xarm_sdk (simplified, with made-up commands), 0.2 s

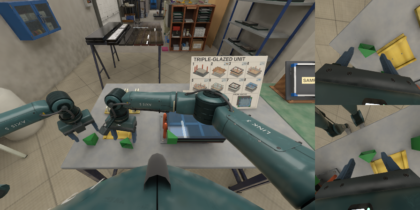R 368 146 80, -18 2 -98, 15 99 0, 78. L 391 328 80, 3 3 -100, 63 -78 0, 78. Base. Head 0 45. Camera 111 0 548, 71 0 -71, 0 -100 0
right.set_servo_cartesian([367.6, 146.4, 80.0, -179.8, -10.4, 171.2])
right.set_gripper_position(602)
left.set_servo_cartesian([391.3, 328.1, 80.3, -179.7, -2.6, 38.9])
left.set_gripper_position(600)
base.move(0.0, 0.0, 0.0)
head.move(-0.1, 44.9)

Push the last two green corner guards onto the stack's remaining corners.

right.set_servo_cartesian([367.5, 146.4, 56.0, -179.9, -9.9, 171.7])
left.set_servo_cartesian([389.5, 328.2, 57.3, -179.8, -1.9, 40.4])
